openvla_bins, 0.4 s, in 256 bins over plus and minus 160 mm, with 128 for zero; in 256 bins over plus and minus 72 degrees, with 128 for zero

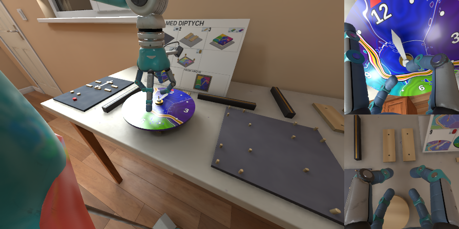R 502 -24 128, 32 26 91, 36 86 -37, 40, tips 0 -27 123, 27 0 123, 0 27 123, -27 0 123. L -49 -65 353, -1 78 62, 100 7 -7, 23, tips 0 18 111, 87 0 116, 0 -18 111, -87 0 116. Base. Head 42 39. Camera 1107, 0 -78 -63

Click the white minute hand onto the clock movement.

128 128 128 128 128 128 80 128 128 128 128 128 128 128 128 128 128 128 128 75 96 145 128 126 127 48 128 128 128 134 128 123 128 128 128 125 128 126 128 128 128 128 128
